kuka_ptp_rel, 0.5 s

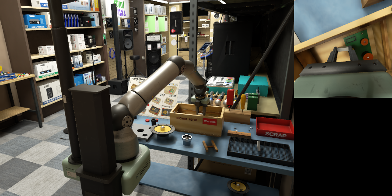R joints 27 58 17 66 -17 46 5, 713 -210 86, 19 -3 -98, -24 -97 -2, 35. Torso joints 548. Base. Camera -688 -463 655, 86 40 -31, 40 -91 -4

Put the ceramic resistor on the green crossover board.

PTP_REL {A1 4.31, A2 5.48, A3 4.12, A4 -5.50, A5 -2.05, A6 -0.39, A7 -16.61}
GRIP(0.0)
